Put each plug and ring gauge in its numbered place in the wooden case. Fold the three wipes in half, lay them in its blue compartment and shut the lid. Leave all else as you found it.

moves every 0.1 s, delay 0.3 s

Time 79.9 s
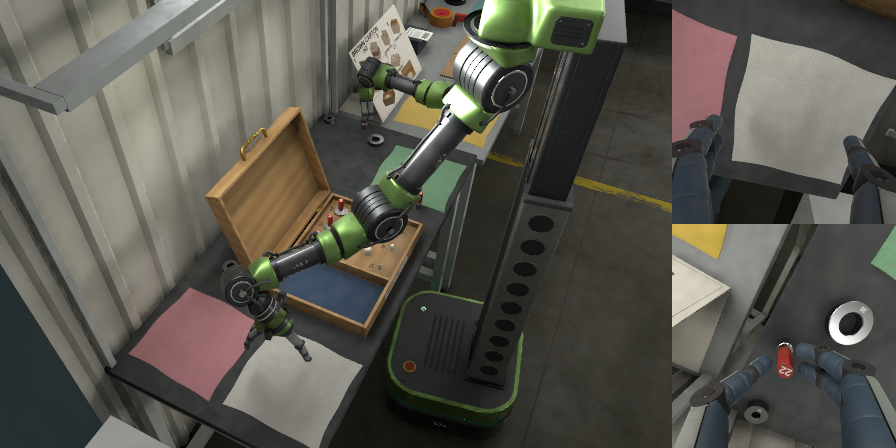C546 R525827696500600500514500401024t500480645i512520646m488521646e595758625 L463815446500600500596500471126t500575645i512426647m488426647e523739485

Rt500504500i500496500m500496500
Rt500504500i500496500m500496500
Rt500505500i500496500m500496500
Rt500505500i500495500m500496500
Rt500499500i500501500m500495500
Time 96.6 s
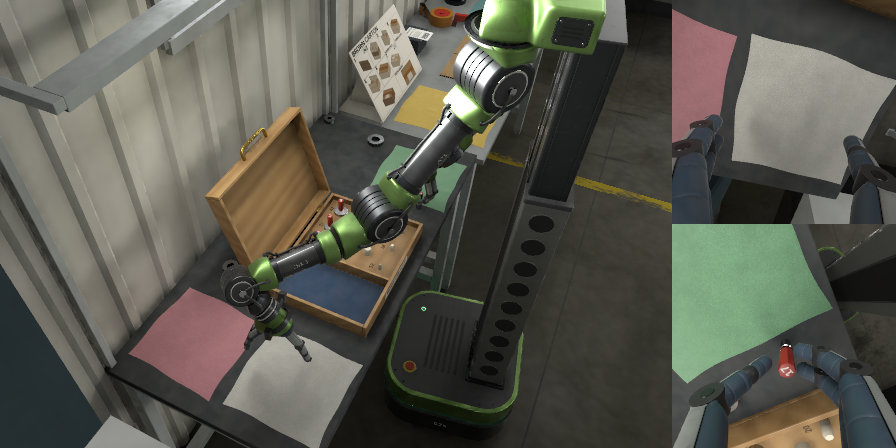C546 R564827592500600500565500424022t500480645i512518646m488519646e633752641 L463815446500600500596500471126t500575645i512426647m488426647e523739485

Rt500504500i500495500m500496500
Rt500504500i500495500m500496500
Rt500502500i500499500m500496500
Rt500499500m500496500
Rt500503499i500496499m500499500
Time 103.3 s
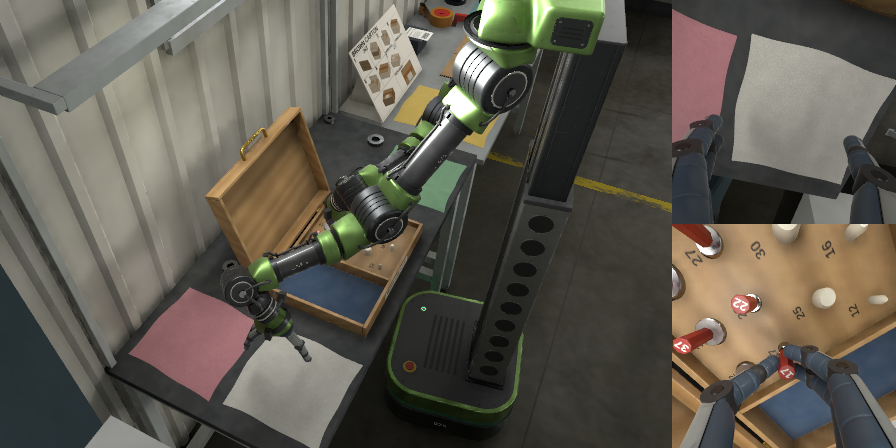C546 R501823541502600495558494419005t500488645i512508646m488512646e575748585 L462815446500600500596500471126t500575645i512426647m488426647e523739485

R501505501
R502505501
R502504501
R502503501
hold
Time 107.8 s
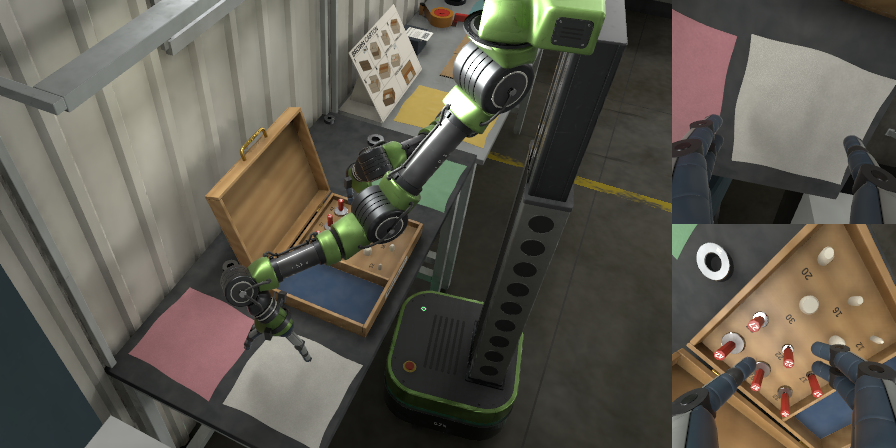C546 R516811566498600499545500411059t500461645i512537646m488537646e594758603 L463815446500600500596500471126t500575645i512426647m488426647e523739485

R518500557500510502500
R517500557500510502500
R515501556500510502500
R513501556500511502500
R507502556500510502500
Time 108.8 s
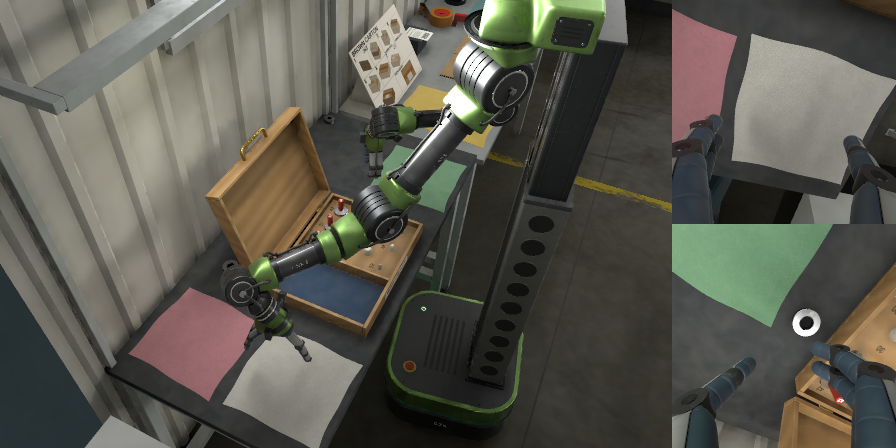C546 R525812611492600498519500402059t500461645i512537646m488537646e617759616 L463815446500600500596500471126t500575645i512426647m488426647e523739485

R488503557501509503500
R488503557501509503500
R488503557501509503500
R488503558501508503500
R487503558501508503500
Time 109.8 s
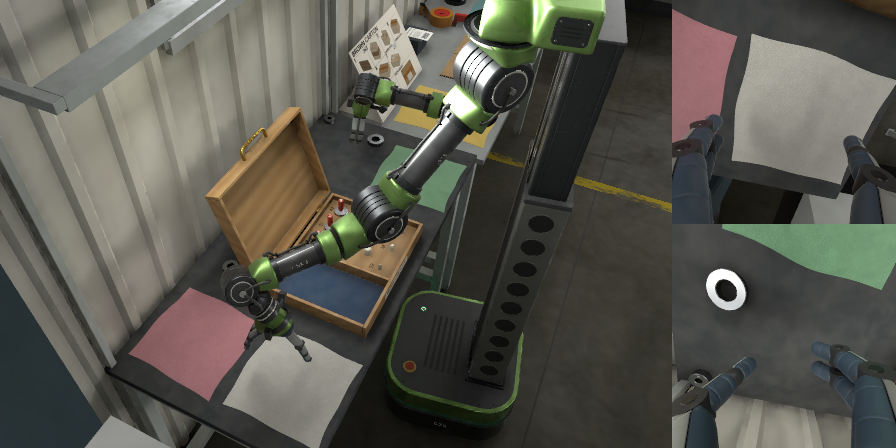C546 R515815659485599501493500400059t500461645i512537646m488538646e606759615 L463815446500600500596500471126t500575645i512426647m488426647e523739485

R488503557501509502500
R488503557501509502500
R488504555501508502500
R488505551501507502500
R487508543501506502500
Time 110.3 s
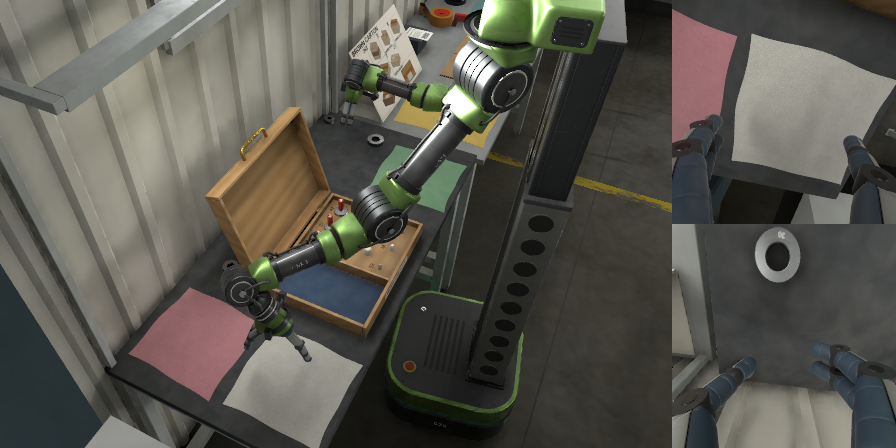C546 R509817683482598504480500402059t500461645i512537646m488538646e593758622 L463815446500600500596500471126t500575645i512426647m488426647e523739485

R486510534501505502500
R484514524
R484516516
R485517510
R486515507
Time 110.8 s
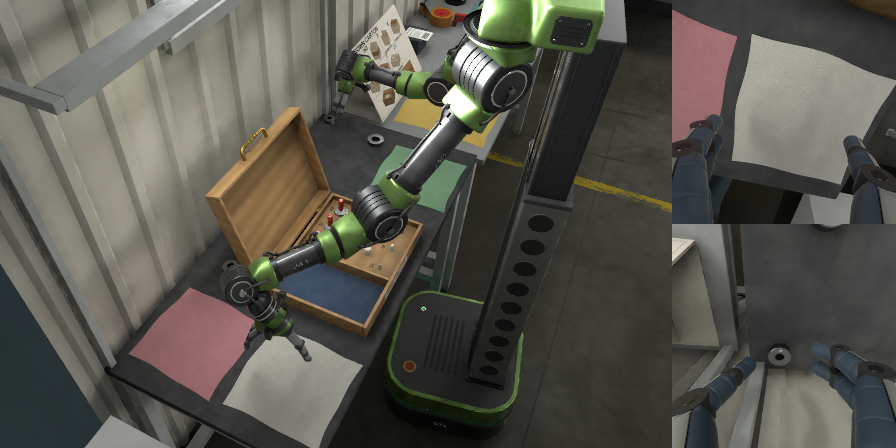C546 R503821702480598506471500404059t500461645i512537646m488538646e581753633 L463815446500600500596500471126t500575645i512426647m488426647e523739485

R489512505
R493508504
hold
hold
R501500500
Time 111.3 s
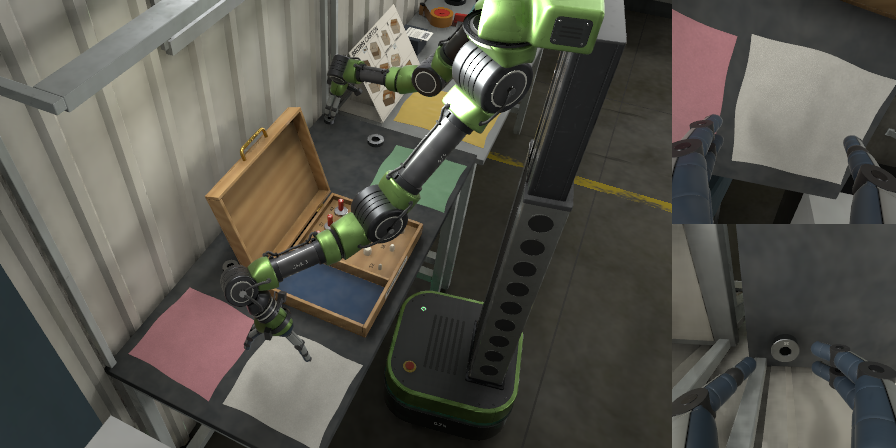C546 R497827706480598506470500404059t500461645i512537646m488538646e572749639 L463815446500600500596500471126t500575645i512426647m488426647e523739485

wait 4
R501500500
R501502500
R500504500
R500505501
R499506501
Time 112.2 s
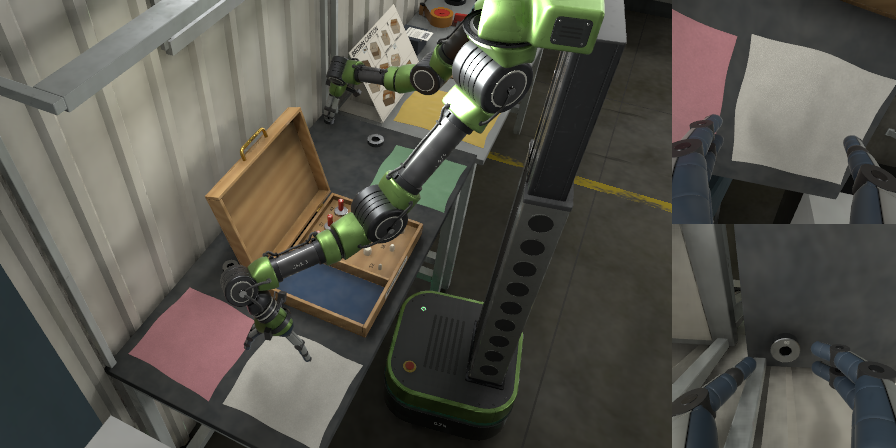C546 R496828706480598507470500404059t500461645i512537646m488538646e571748640 L463815446500600500596500471126t500575645i512426647m488426647e523739485

R499506501
R499506500
R499506500499500500500
R499506500
R500506500
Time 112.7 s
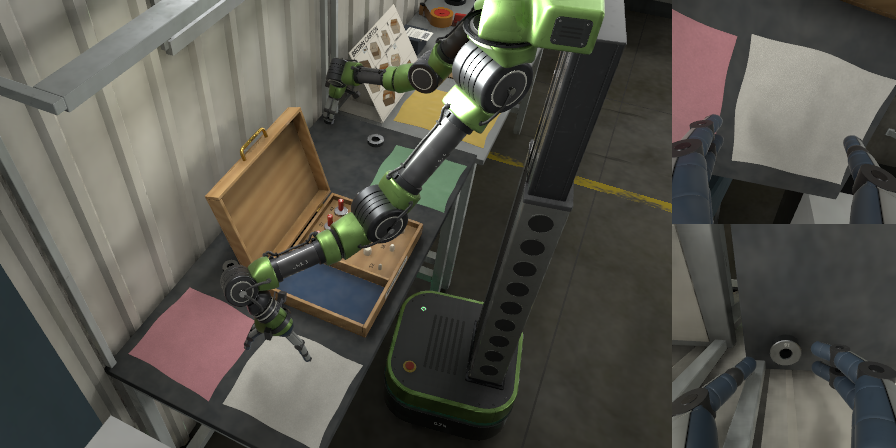C546 R496831706480598507470500404059t500461645i512537646m488538646e569747641 L463815446500600500596500471126t500575645i512426647m488426647e523739485

R500506500
R499506501
R499506501
R499506500
R500506500
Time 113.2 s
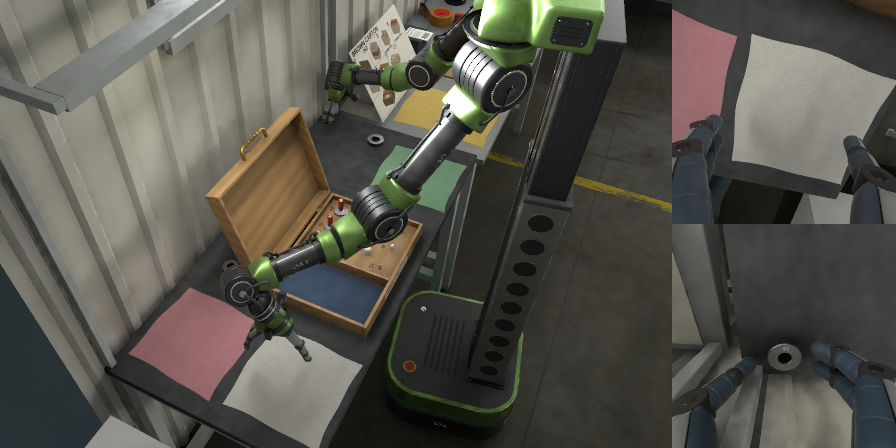C546 R495833706480598506470500405059t500461645i512537646m488538646e567745642 L463815446500600500596500471126t500575645i512426647m488426647e523739485

R500505500
R500503500
R500502500
hold
hold
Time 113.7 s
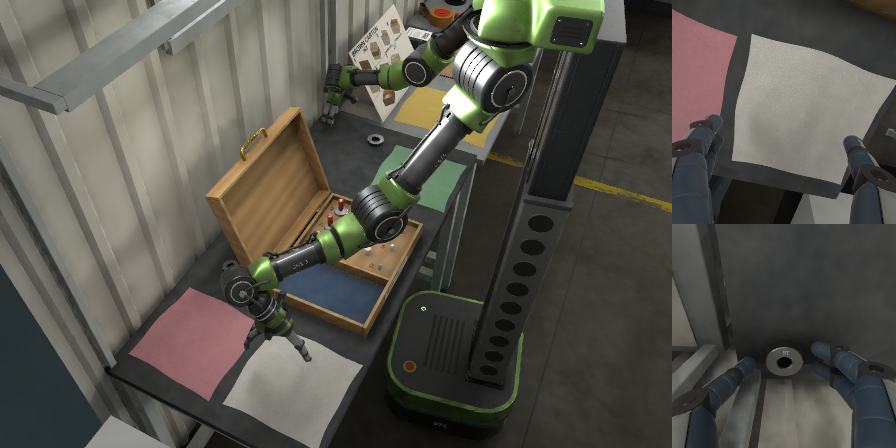C546 R494836707480598506470500404059t500461645i512537646m488538646e564743644 L463815446500600500596500471126t500575645i512426647m488426647e523739485

hold
Rt500504501i500496501m500496501
Rt500505501i500495501
Rm500495500
Rt500505500i500495500m500495500
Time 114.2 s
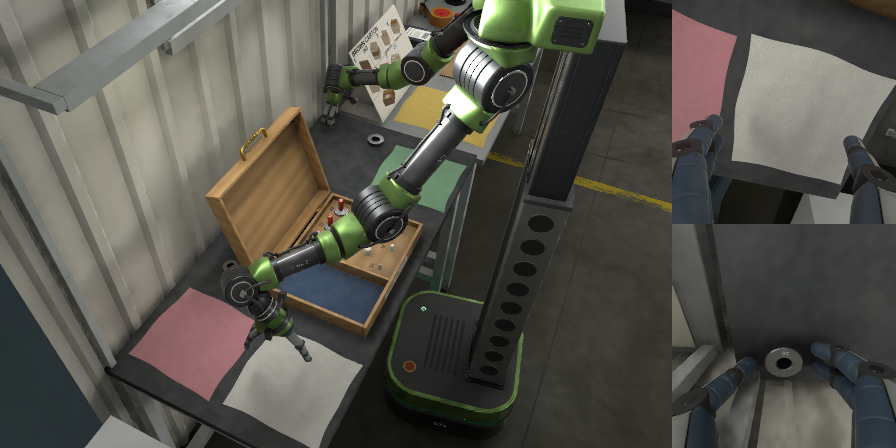C546 R494837707480598505470499404059t500461645i512537646m488537646e564742644 L463815446500600500596500471126t500575645i512426647m488426647e523739485

Rt500505500i500495500m500495500
Rt500505500i500495500m500495500
Rt500505500i500495500m500495500
Rt500506500m500495500
Rt500503500i500495500m500495500
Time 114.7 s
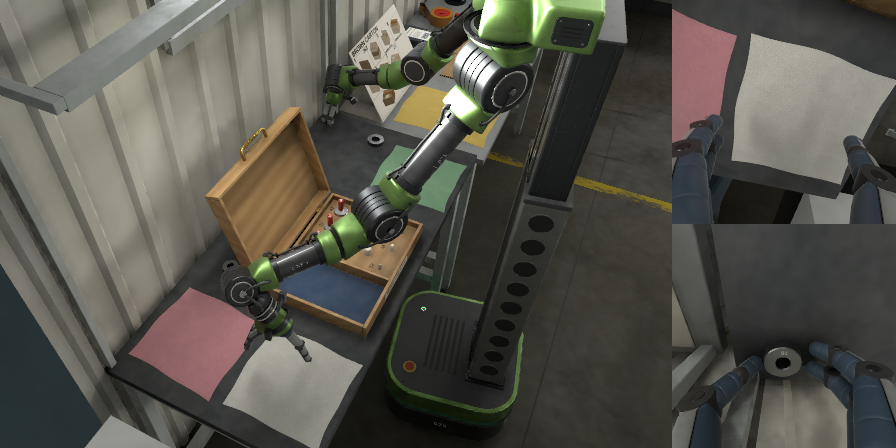C546 R493837706480598505471499404048t500468646i512536647m488531647e564742644 L463815446500600500596500471126t500575645i512426647m488426647e523739485

Rt500500499m500495500
Rt500499500i500499500m500495500
Rt500504499i500498499m500498499
Rt500509498i500494499m500495498
Rt500514496i500490498m500492497
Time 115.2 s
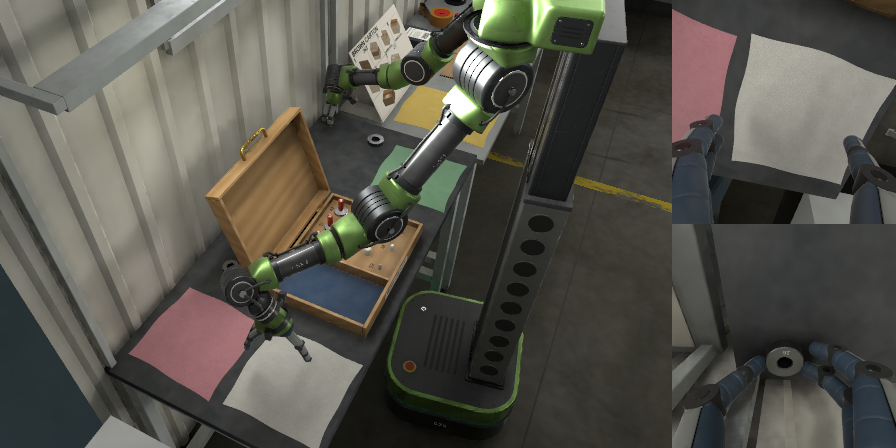C546 R493837706480598505470499404041t500472645i512535647m488524647e564742644 L463815446500600500596500471126t500575645i512426647m488426647e523739485

Rt500514496i500489499m500490497
Rm500488497
Ri500497500m500485496
Rt500511497i500497500m500484496
R502500500
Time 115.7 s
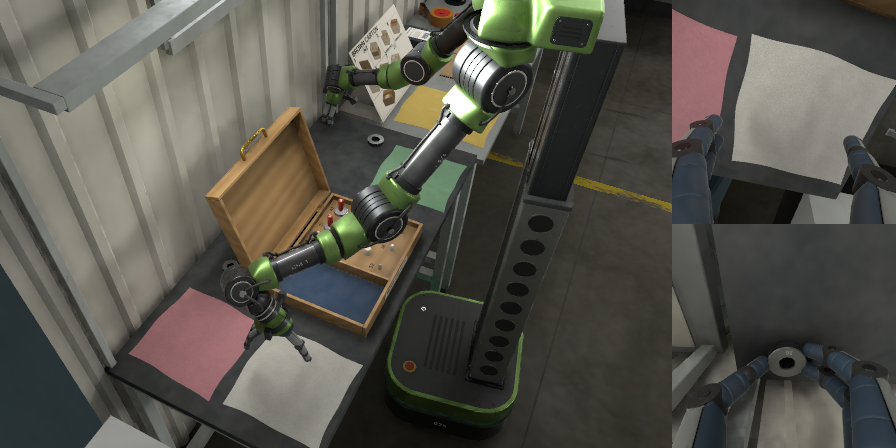C546 R493837707480598505470499405033t500477644i512528645m488525646e564742644 L463815446500600500596500471126t500575645i512426647m488426647e523739485

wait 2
R502499500
R502498500
R502495500
R503491499
R506485498
R510480496
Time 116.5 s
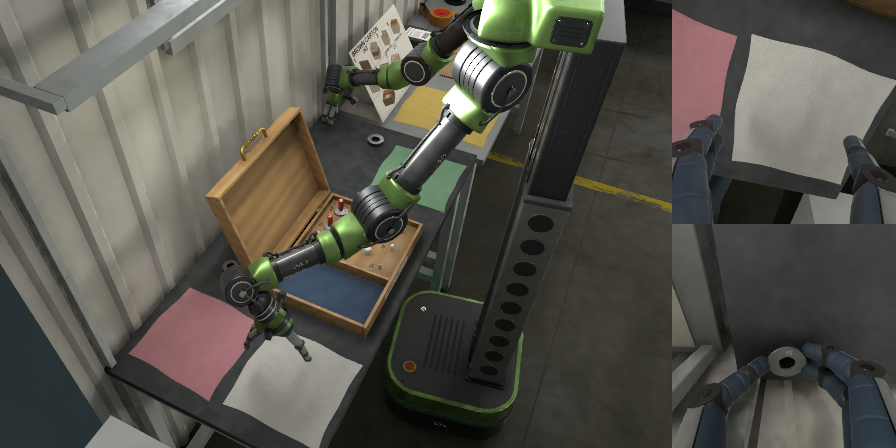C546 R494837707480598506470499405033t500477645i512528646m488525647e564743644 L463815446500600500596500471126t500575645i512426647m488426647e523739485

R515475492
R520472489500499500500
R523473483
R524476476500497500500
R524483467500496500500
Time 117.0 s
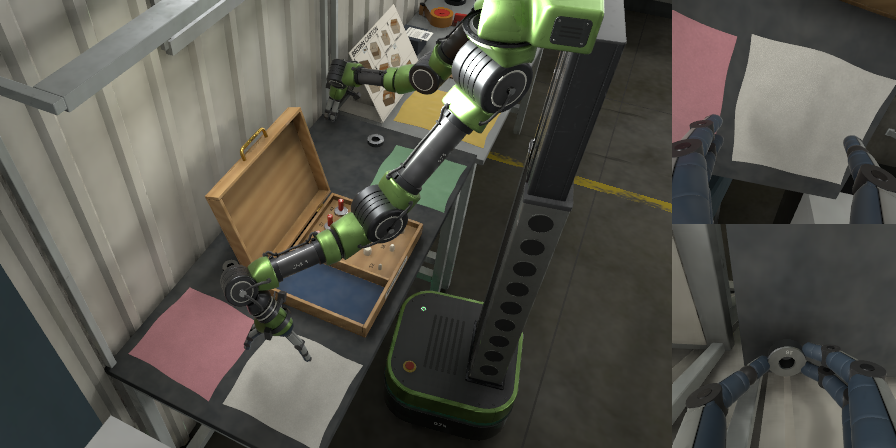C546 R497830705480598506470500404033t500477645i512528646m488525647e570747640 L463815446500600500596500471126t500575645i512426647m488426647e523739485

R524488459500494500500
R524493453500494500500
R524496450499493500500
R523497448499492500500
R523498448499492500500
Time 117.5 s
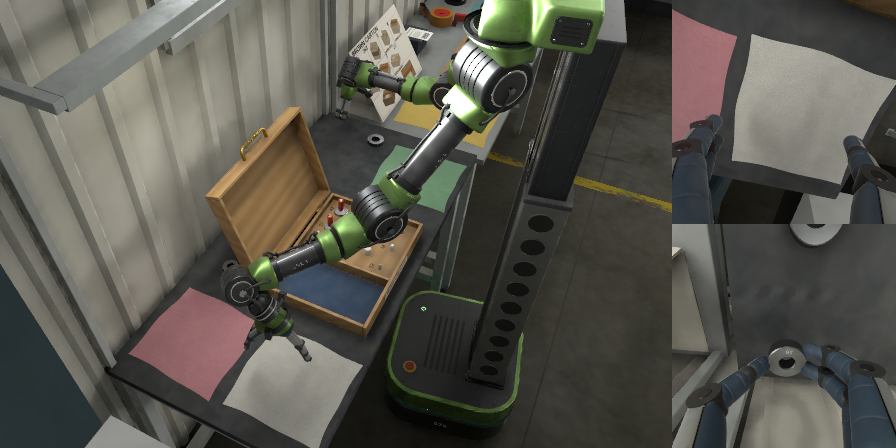C546 R507822692480598505476500403033t500477645i512528646m488525647e585755629 L463815446500600500596500471126t500575645i512426647m488426647e523739485

R523498448500492500500
R524498448500492500500
R524498449500492500500
R523498449499492500500
R523498448499493500500
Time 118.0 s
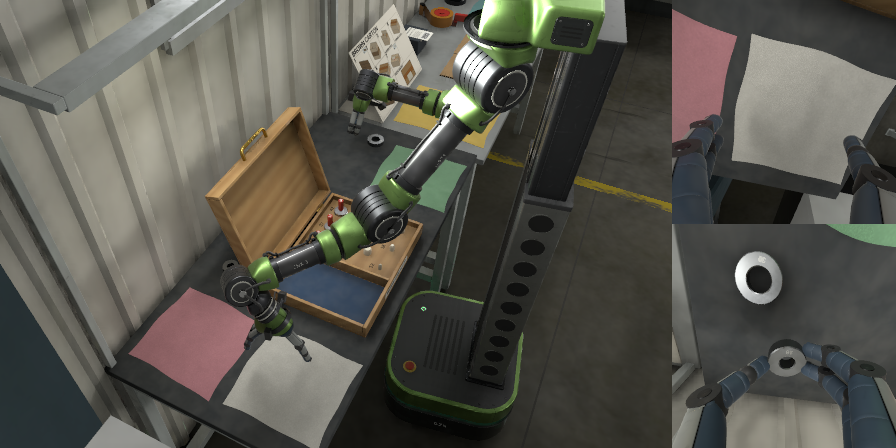C546 R516821670480598503486500401033t500477645i512528646m488525647e602759617 L463815446500600500596500471126t500575645i512426647m488426647e523739485

R523498448499492500500
R524498448499492500500
R524498449499492500500
R524498449499492500500
R523498448499492500500
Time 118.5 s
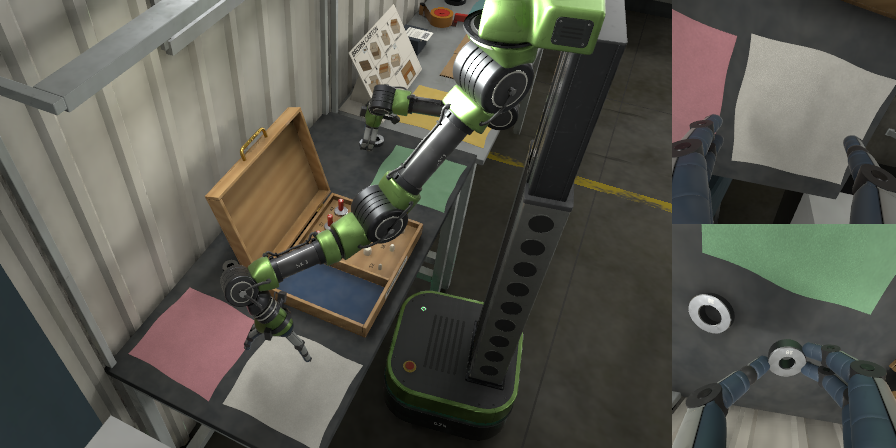C546 R525820648480598501498500400033t500477645i512528646m488525647e619759612 L463815446500600500596500471126t500575645i512426647m488426647e523739485

R523498448499492500500
R523498448499492500500
R523498448499492500500
R523498448499492500500
R523498448499493500500
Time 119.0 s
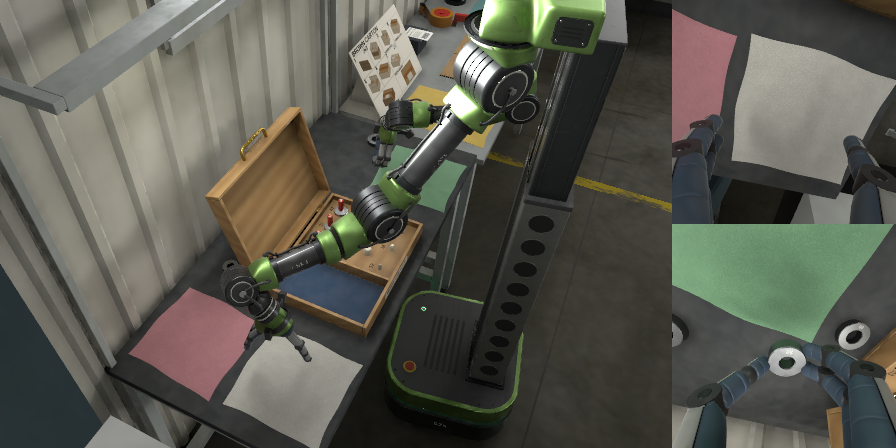C546 R535819625480598499509501400033t500477645i512528646m488525647e633756615 L463815446500600500596500471126t500575645i512426647m488426647e523739485

R524498448499493500500
R523498448499492500500
R523498448499492499500
R522498447499492499500
R521498447499492499500
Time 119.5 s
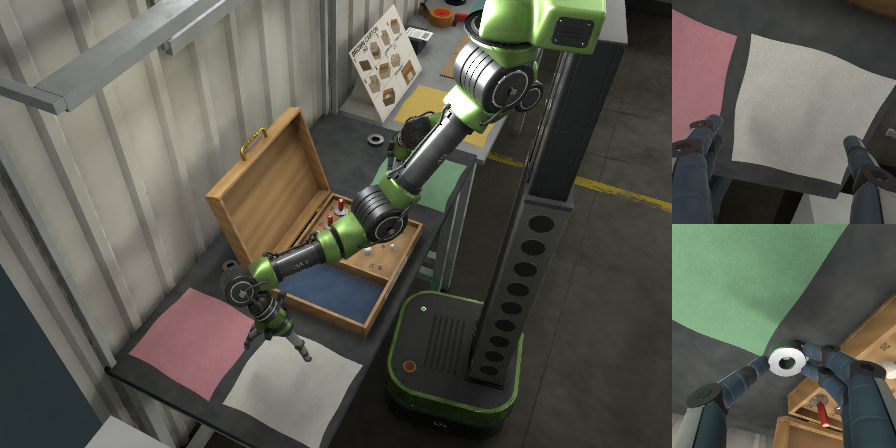C546 R544818603479598497520501402033t500477645i512528646m488525647e635755627 L463815446500600500596500471126t500575645i512426647m488426647e523739485

R516498447499493499500
R510498447499494499500
R500499447499496500500
R491500446499497500500
R484500447499498500500
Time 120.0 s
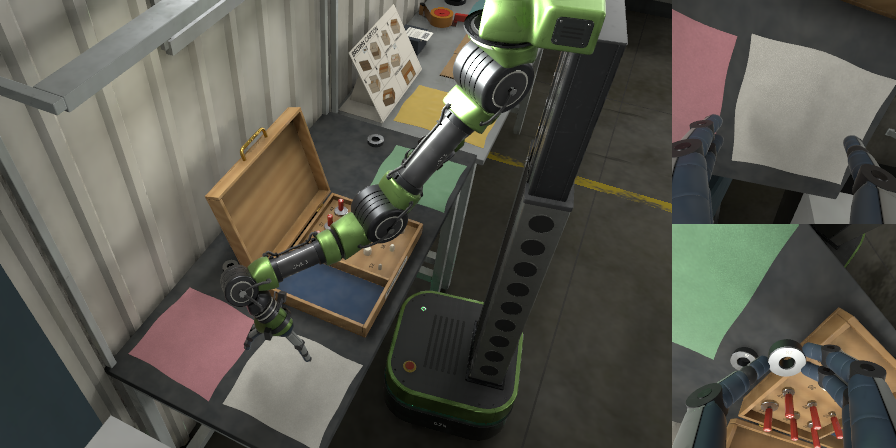C546 R552818581480598494531501405033t500477645i512528646m488525647e626756633 L463815446500600500596500471126t500575645i512426647m488426647e523739485

R481500447499498499500m500483494
R480500449499498499500
R481501451
R484503458
R488506467500499500500
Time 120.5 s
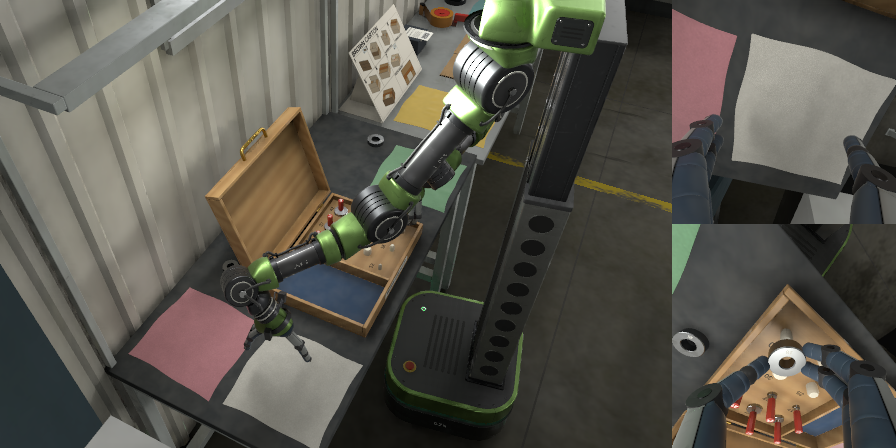C546 R547818559481598493534500406032t500477645i512528646m488525647e612759620 L463815446500600500596500471126t500575645i512426647m488426647e523739485

R492509478
R496511488
R499510495
R501507499
hold
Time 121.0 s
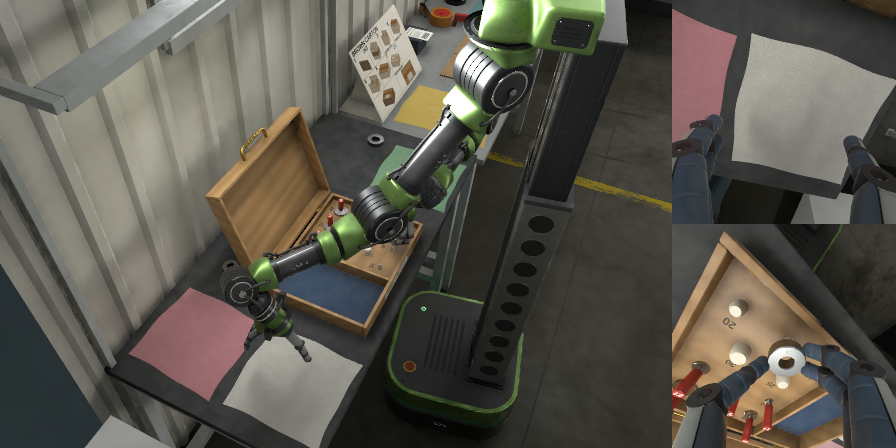C546 R541821543482598493536500407032t500477645i512528646m488525646e603759605 L463815446500600500596500471126t500575645i512426647m488426647e523739485

R501501501
hold
hold
hold
R501500501
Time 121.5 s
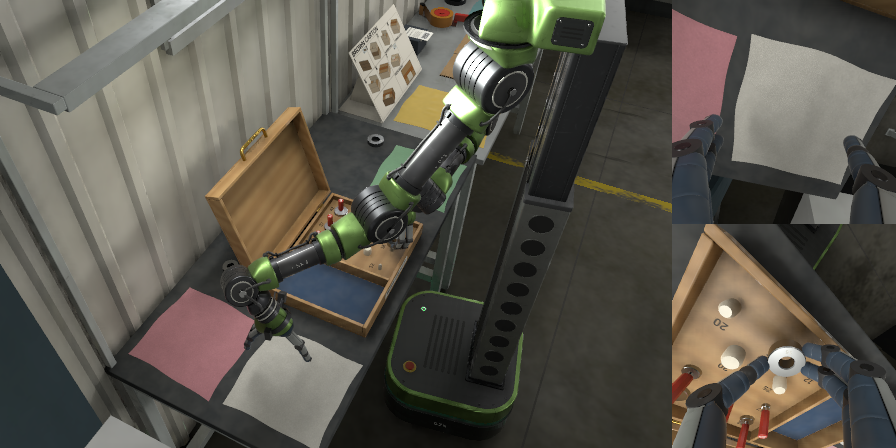C546 R540824542481598493536500407032t500477645i512528646m488525646e602759603 L463815446500600500596500471126t500575645i512426647m488426647e523739485

hold
R500501501
R500502501
R499502501
hold
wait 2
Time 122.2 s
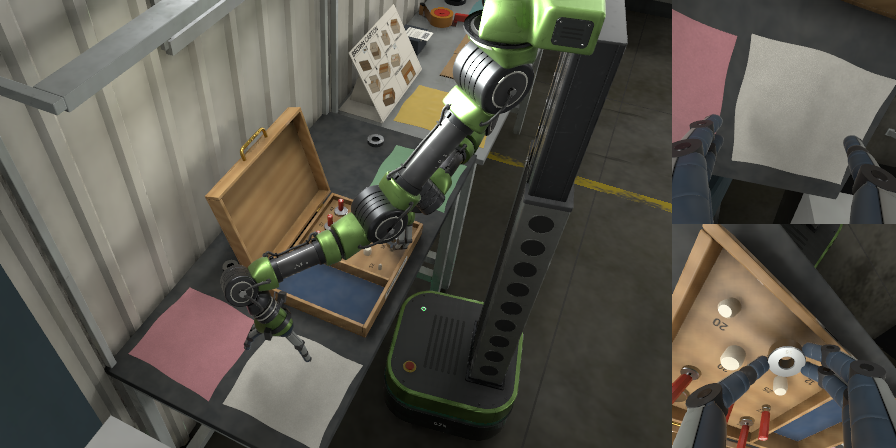C546 R540825543482598493536500407032t500477645i512528646m488525646e602759603 L463815446500600500596500471126t500575645i512426647m488426647e523739485

hold
R501501500
R501502500
R501504500
R501504501
R501504501
R501504501
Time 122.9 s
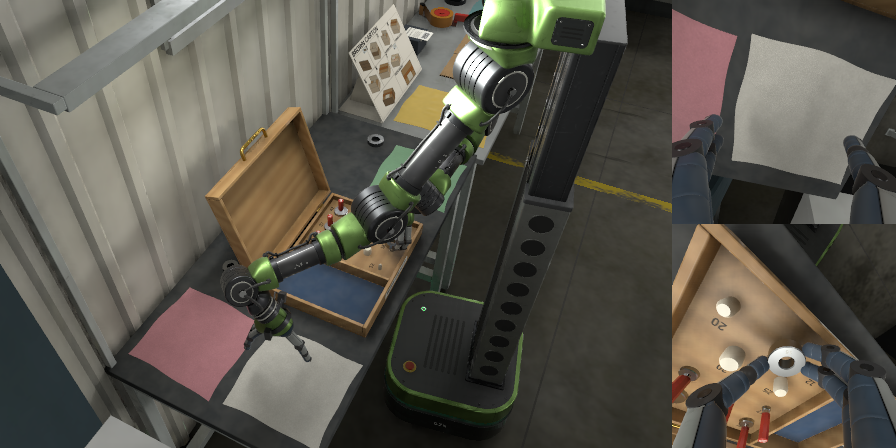C546 R539825543481598493536500407032t500477645i512528646m488525646e602759603 L463815446500600500596500471126t500575645i512426647m488426647e523739485

R501504501
R501504501
R501504501
R501504501
R502504501
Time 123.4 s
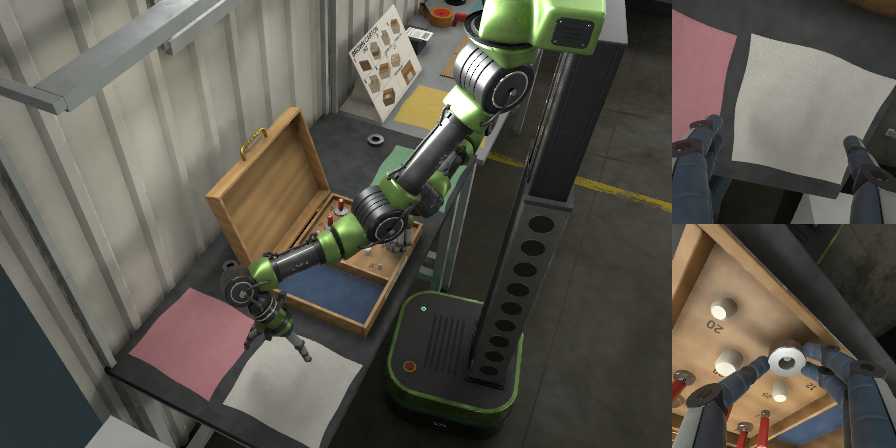C546 R539827542481598493536500407032t500477645i512528646m488525646e601758603 L463815446500600500596500471126t500575645i512426647m488426647e523739485

R502504501
hold
hold
R501500501
hold
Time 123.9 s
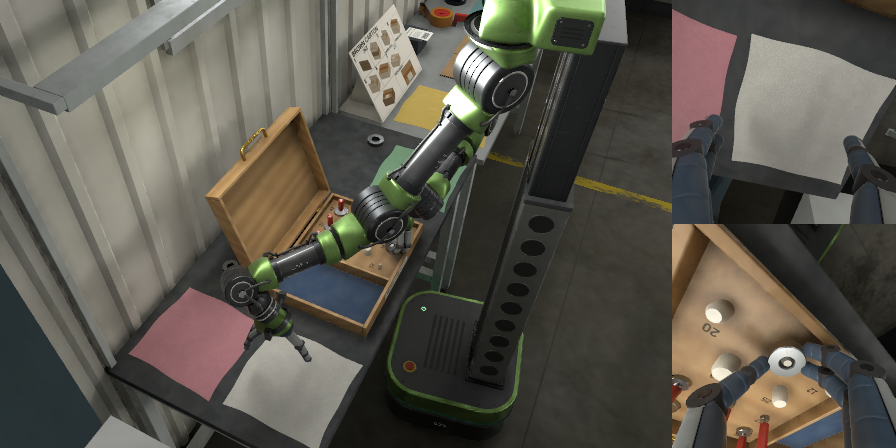C546 R540829542481598493536500407032t500477645i512528646m488525646e601758602 L463815446500600500596500471126t500575645i512426647m488426647e523739485

hold
Rt500491500i500501500m500499500
Ri500501500
Ri500501500
Rt500494500i500499500m500499500
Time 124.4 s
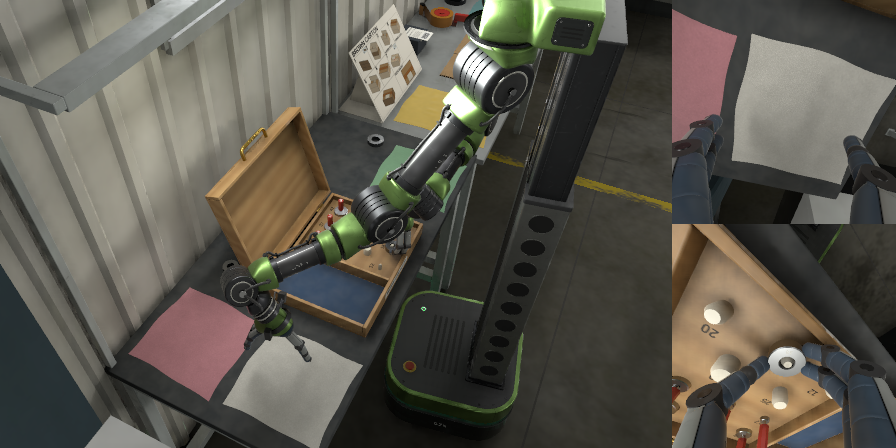C546 R539830542482598492536500407032t500477645i512528646m488525646e601758602 L463815446500600500596500471126t500575645i512426647m488426647e523739485

Rt500499500i500499500
Rt500502500
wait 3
Ri500499500
Ri500499500
Ri500499500
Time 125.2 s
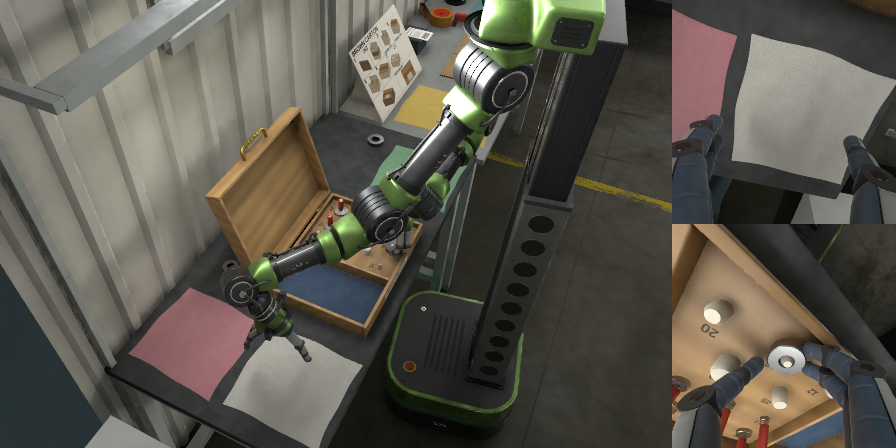C546 R539829542482598493536500407040t500470645i512528646m488526647e601758602 L463815446500600500596500471126t500575645i512426647m488426647e523739485

Ri499500500
hold
R501499501
R501497501
R502493501500499501500
R502488501500498501500m499499500
R502482501500497501500i500499500m500499500
R501478501500496500500m500501500
R501479501500495500500t500499501m500501500
R501483501500496500500
R501489500500497500500t500498501
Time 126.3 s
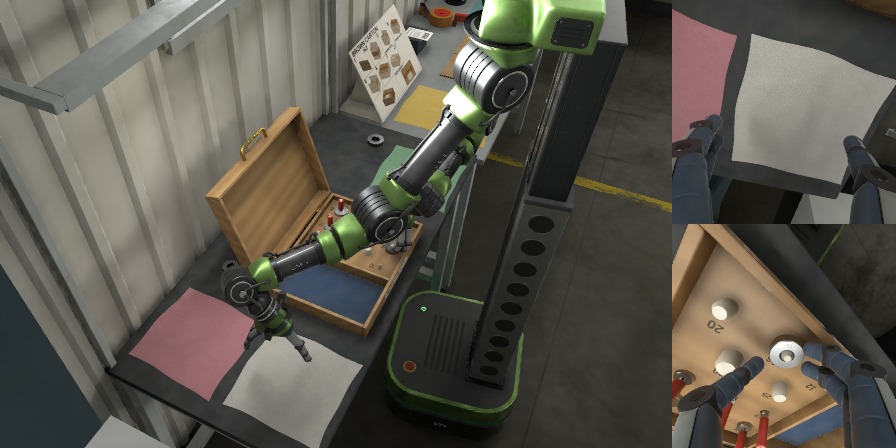C546 R540825543481598492538500408040t500470645i512528646m488526647e602759604 L463815446500600500596500471126t500575645i512426647m488426647e523739485

R501494500t500499500
hold
hold
hold
R501499505500499499500t500493500i500509501m500511500
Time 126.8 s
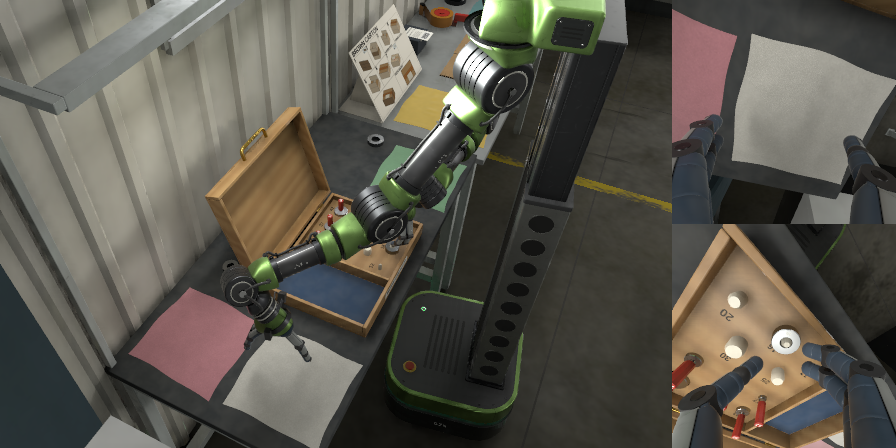C546 R540820543482598491542500409042t500468646i512528646m488526647e603759605 L463815446500600500596500471126t500575645i512426647m488426647e523739485

R500498511501497498500t500487500i500516501m500518500
R499497522502493497500i500515500
R499496533503490495500
R499496544505487493500
R498495550506485492500
R497496553506484493500
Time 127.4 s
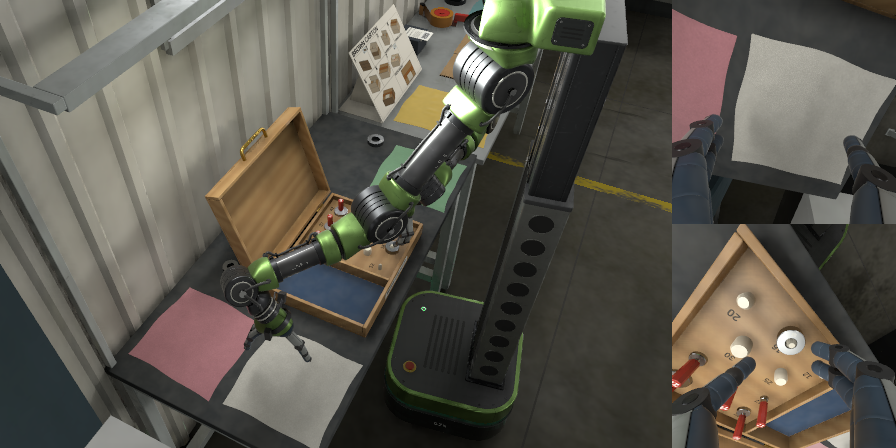C546 R539819545484598492546500411065t500458646i512540647m488540647e604759607 L463815446500600500596500471126t500575645i512426647m488426647e523739485

R496497554506484493500
R494498554505486495500
R492500554503487497500
R490502554502489499500
R488503553501490500500
